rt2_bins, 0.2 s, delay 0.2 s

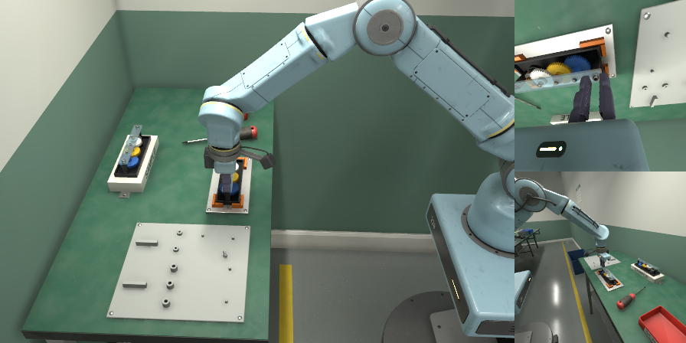R 653 -55 62, 0 0 -100, -3 100 0, 13. Base. Camera 555 698 741, 3 -76 -65, -100 -4 0

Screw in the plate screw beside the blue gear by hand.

0 126 126 128 128 128 215 207 128 128 128
